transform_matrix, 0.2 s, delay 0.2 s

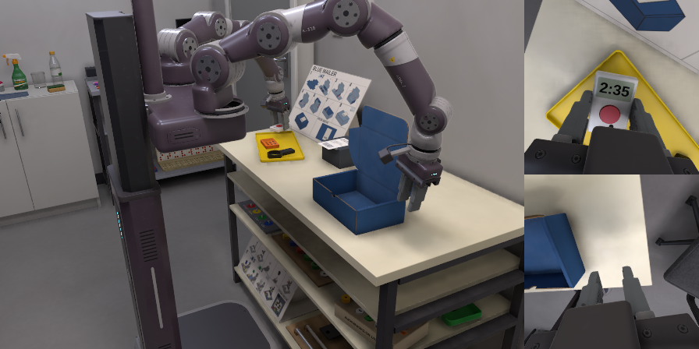R 410 -471 142, 0 21 -98, -4 -98 -21, 30. L 539 467 58, 15 7 -99, 32 -95 -1, 52. Base. Camera -281 -1216 635, 36 84 -39, 91 -41 -4
right matrix: 0.999 -0.045 0.004 0.410 -0.045 -0.976 0.215 -0.471 -0.006 -0.215 -0.977 0.142; gripper: 0.030
left matrix: 0.934 0.322 0.151 0.539 0.316 -0.947 0.066 0.467 0.165 -0.014 -0.986 0.058; gripper: 0.052
base: 0.000 0.000 0.000

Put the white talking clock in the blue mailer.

right matrix: 0.999 -0.045 0.004 0.410 -0.045 -0.976 0.215 -0.471 -0.006 -0.215 -0.977 0.141
left matrix: 0.935 0.322 0.148 0.539 0.316 -0.947 0.064 0.467 0.161 -0.013 -0.987 0.072; gripper: 0.049
